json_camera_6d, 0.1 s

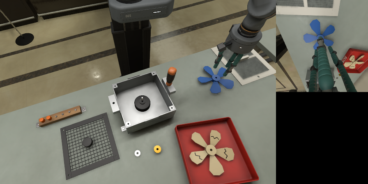R 394 -112 722, 4 51 86, 90 36 -26, 50. Base. Camera 687, -4 -50 -86
{"arm": {"position": [0.394, -0.112, 0.722], "rotation": [0.443, -0.782, 0.438, 0.896, 0.361, -0.260], "gripper": 0.050}, "base": [0.000, 0.000, 0.000]}

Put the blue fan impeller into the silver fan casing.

{"arm": {"position": [0.395, -0.118, 0.725], "rotation": [0.431, -0.791, 0.434, 0.901, 0.355, -0.249], "gripper": 0.050}, "base": [0.000, 0.000, 0.000]}
